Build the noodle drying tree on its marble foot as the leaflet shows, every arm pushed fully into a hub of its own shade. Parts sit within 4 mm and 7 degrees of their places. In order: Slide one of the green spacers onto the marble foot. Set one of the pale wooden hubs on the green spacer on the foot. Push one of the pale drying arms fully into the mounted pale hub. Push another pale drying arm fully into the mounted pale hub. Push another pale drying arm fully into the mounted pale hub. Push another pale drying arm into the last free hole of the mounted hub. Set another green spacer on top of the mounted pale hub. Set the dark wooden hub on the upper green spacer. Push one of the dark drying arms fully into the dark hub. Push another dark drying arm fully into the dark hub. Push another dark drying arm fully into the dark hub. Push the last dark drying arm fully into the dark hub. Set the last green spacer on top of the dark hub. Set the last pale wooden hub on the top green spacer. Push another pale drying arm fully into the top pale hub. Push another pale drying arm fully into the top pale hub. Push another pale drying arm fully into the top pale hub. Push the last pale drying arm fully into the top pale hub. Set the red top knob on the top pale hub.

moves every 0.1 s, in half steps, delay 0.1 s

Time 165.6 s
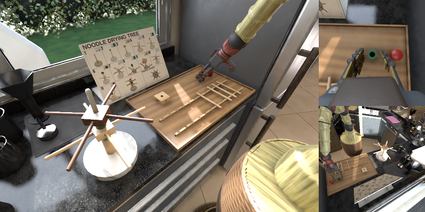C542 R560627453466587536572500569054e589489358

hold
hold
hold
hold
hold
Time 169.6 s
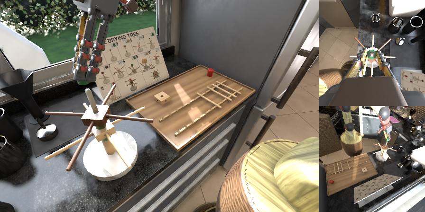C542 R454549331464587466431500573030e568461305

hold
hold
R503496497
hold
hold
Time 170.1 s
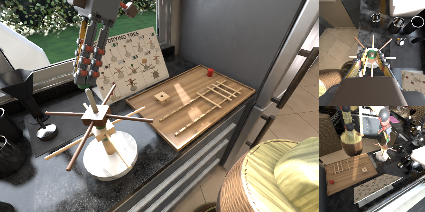C542 R454550331464587466431500573030e567461305

R506496500
R509496503
hold
hold
Re493492504
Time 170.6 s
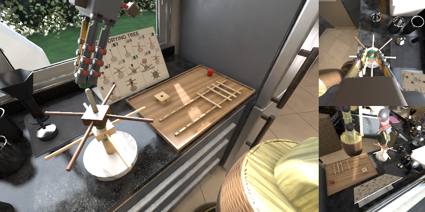C542 R454550331464587466431500573030e568461305

hold
hold
R504498499
hold
hold
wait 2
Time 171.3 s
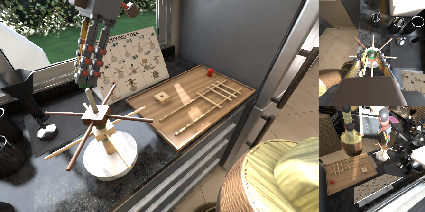C542 R454550331464587466431500573030e567460306

R504502499
R503506497
R503508497
R504508499
R504508499
R503506500
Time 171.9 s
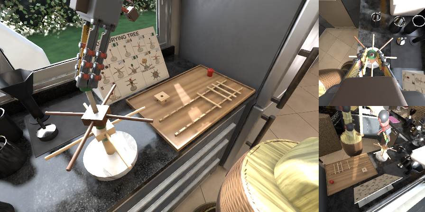C542 R454553331464587466431500573030e567461306

R503506500
R503508500
R504508499
R504506499
hold
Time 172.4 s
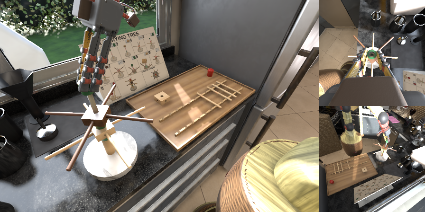C542 R454556331464587466431500573030e566461306

R503498500
hold
hold
R503512500
R504530499
R504548499
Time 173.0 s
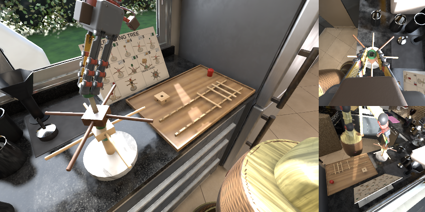C542 R454558331464587466431500573030e566462306

R503556500
R503550500
R503536500
R504524499
R504516499501500501513
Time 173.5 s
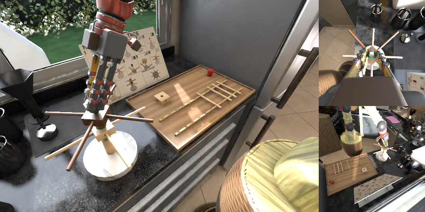C542 R454571331464587466431500573030e562464309

hold
hold
hold
R503498500
hold
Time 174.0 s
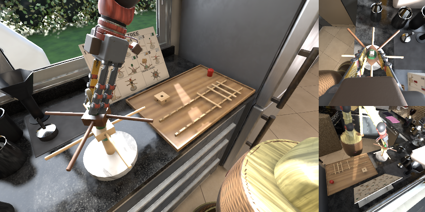C542 R454573331464587466431500573043e561465309

hold
hold
R519486512
R534474528
R550466546
R558470558500500500529
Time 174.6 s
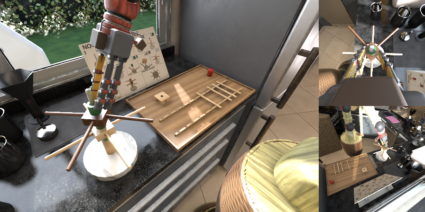C542 R458570335464587466431499573043e564464309

R558496570
R555526578499502499500
R554550588
R557560597500502500500
R560564602501504499500
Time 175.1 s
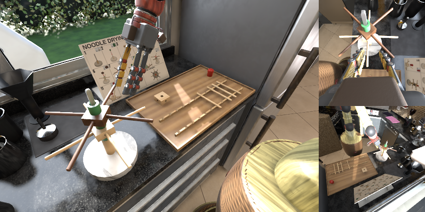C542 R472575355463586466432500573054e566465315

R561562601501504499500
R563562599503504500500
R561564601501504501500
R561564601500504500500
R558564601501504499500
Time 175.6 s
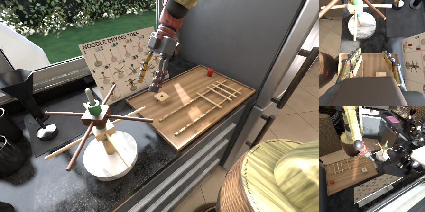C542 R487592382462586466434500575072e564472332

R557562599503504500500
R554562594503504500500
R545560574
R532558550
R516550524
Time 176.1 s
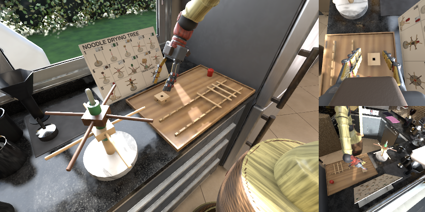C542 R500609406461586467436500577072e564484352

R506540508
R500520500501502499500
hold
hold
hold
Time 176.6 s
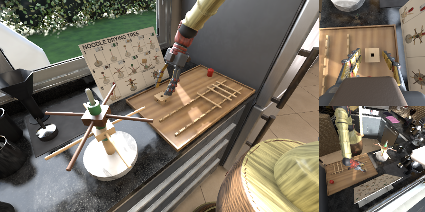C542 R501616408461586468437500577072e563489357

R501498499
Re493498510
hold
hold
R501514499
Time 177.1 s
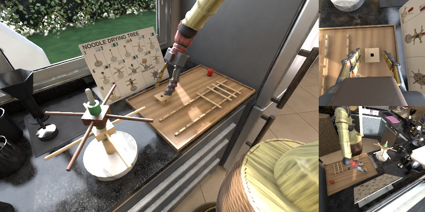C542 R501616408461587468437500578072e563488357

R501530499
R500540497
R499534499
R500528497
R503520497
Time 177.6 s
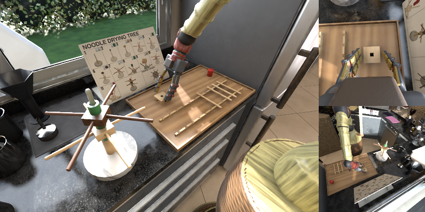C542 R501624408461587468437500577072e561493360

R501510499
hold
hold
R501496499501500501473
hold
hold
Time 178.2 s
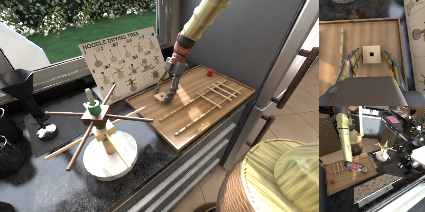C542 R501627408461586468437500577072e561494361

hold
hold
hold
hold
hold
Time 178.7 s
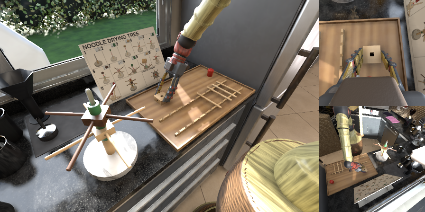C542 R501627408461586469437500578057e561494361

hold
hold
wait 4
R500474497
R500448497
R498412493
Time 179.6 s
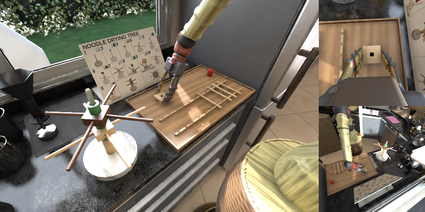C542 R501626408461586468437500578057e561493360

R494394480
R478384459
R464390437
R453398422
R449400417
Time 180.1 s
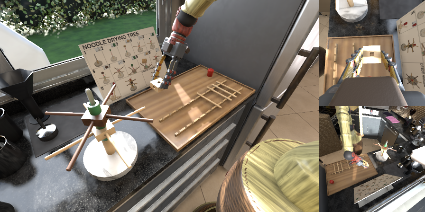C542 R496600400461587469437499578057e564479346

R449400417
R450402416
R452402415
R450402416
R450402413
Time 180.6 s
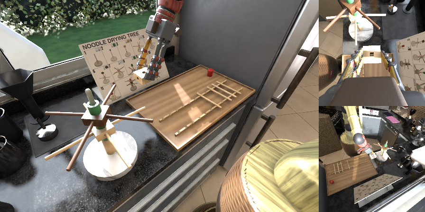C542 R483575378461587469437499578057e567467325

R450404413
R447410410
R445416408
R440426401
R439438399499500501500
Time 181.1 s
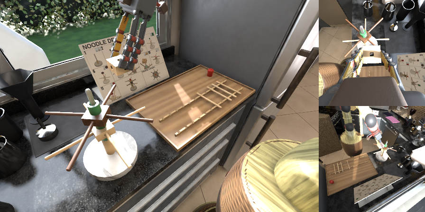C542 R469552355461587469437499578057e572461310

R446462406
R455486420
R469508445
R481520468
R493528485
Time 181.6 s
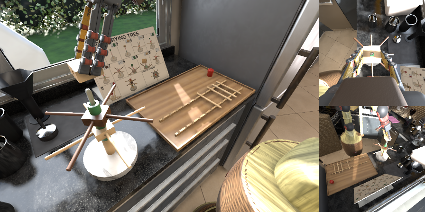C542 R456544333461587469437499578057e571459304

R500526494500500500500
R503514497
hold
hold
hold
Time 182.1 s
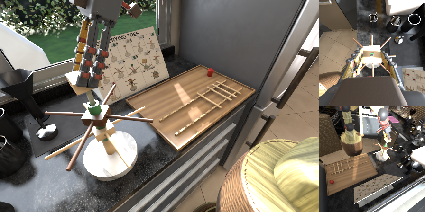C542 R454550331461587469437500578057e570460304

R503498500
hold
R504498501
hold
hold
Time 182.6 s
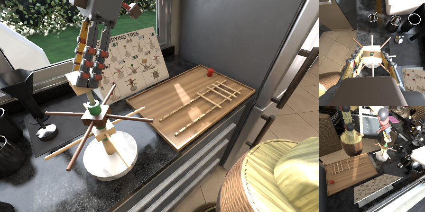C542 R454550331461587469437500578057e570460304

hold
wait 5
R506494500
hold
hold
hold
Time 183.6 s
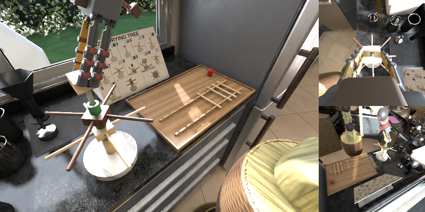C542 R455550331461587469437500578057e570460304

hold
R501502499
R501506499
R503508497
R504508499
R504508499
R503508500
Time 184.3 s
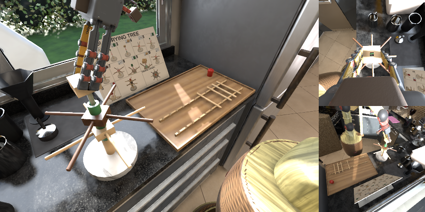C542 R454552331461587469437500577057e569460304

R503508500
R504508499
R504506499
R504506499
hold
